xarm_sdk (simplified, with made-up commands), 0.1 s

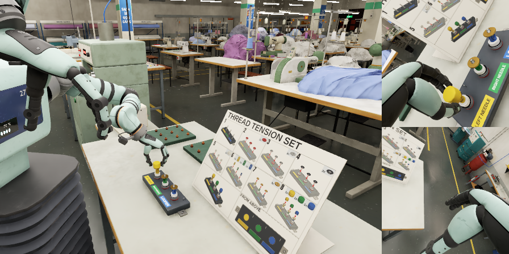R 468 -309 1225, 0 0 -100, 100 0 0, 81, tips 13 -10 103, 18 89 104, 3 90 105. L 416 200 881, 1 -1 -100, -96 -27 -1, 27, tips 12 -19 104, 20 -59 105, 5 -59 105. Base. Camera 664 -575 1336, -14 92 -37, 99 15 -1
right.set_servo_cartesian([467.5, -309.3, 1224.6, -180.0, -0.1, 90.0])
right.set_gripper_position(850)
right.move_thumb(12.6, -10.3, 103.3)
right.move_index(17.8, 89.0, 104.3)
right.move_middle(3.4, 89.6, 105.3)
left.set_servo_cartesian([416.0, 200.2, 880.9, -179.4, -0.5, -74.2])
left.set_gripper_position(288)
left.move_thumb(12.4, -19.3, 104.3)
left.move_index(20.0, -59.5, 105.2)
left.move_middle(5.2, -59.0, 105.1)
base.move(0.0, 0.0, 0.0)

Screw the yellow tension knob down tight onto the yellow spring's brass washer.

right.set_servo_cartesian([467.6, -309.7, 1224.5, -180.0, -0.1, 90.1])
left.set_servo_cartesian([416.2, 199.1, 881.9, -178.8, 0.0, -53.8])
left.move_thumb(12.4, -19.6, 104.4)
left.move_index(20.0, -58.6, 105.2)
left.move_middle(5.2, -58.8, 105.1)
base.move(0.1, 0.0, 0.0)
